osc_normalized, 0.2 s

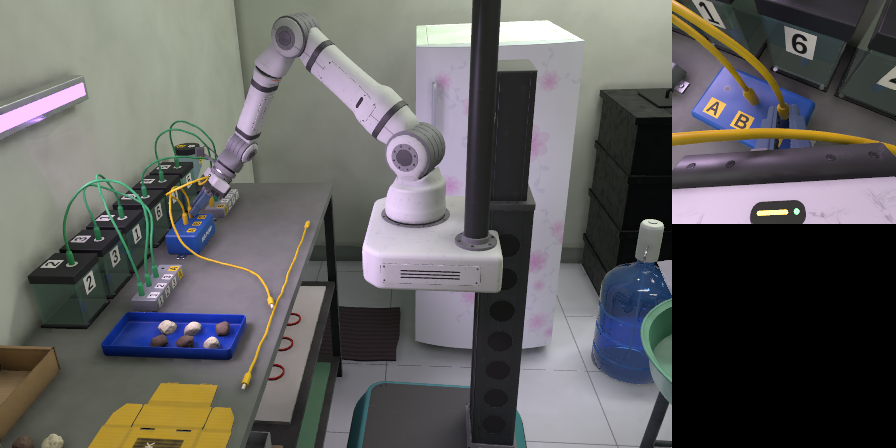R 682 -113 880, 60 38 -70, 53 -85 -1, 11. Base. Camera 7 1367 1518, 17 -90 -41, -99 -16 -5

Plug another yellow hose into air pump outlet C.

[0.000, 0.000, 0.000, 0.000, 0.000, 0.000, 0.53, 0.000, 0.000, 0.000]
